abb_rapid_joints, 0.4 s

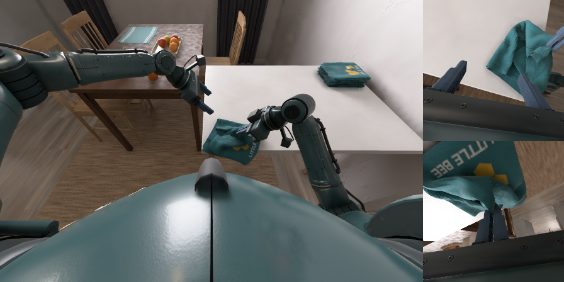R joints 18 20 -17 119 47 -95 -24, 439 -108 871, 29 50 -81, -87 49 -1, 4. L joints 91 28 -104 80 118 -42 -49, 558 11 915, 14 -63 -76, -99 -9 -10, 90. Torso joints 369. Base. Head 0 54. Camera 102 0 1287, 58 0 -81, 0 -100 0
T_ROB_R: MoveAbsJ [18.0,20.1,-16.8,119.1,46.9,-95.3,-23.7], vmax, fine, tool0;
T_ROB_R: g_MoveTo 4.1;
T_ROB_L: MoveAbsJ [90.9,28.2,-104.3,80.3,118.1,-42.1,-48.6], vmax, fine, tool0;
T_ROB_L: g_MoveTo 89.9;
Set_torso [369.0];
Set_base [0.0,0.0,0.0];
Set_head [0.0,54.4];

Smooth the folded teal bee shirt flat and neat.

T_ROB_R: MoveAbsJ [18.2,19.4,-16.2,119.3,46.6,-96.4,-23.8], vmax, fine, tool0;
T_ROB_R: g_MoveTo 4.2;
T_ROB_L: MoveAbsJ [93.8,32.2,-104.7,81.7,122.1,-47.8,-52.3], vmax, fine, tool0;
Set_torso [365.2];
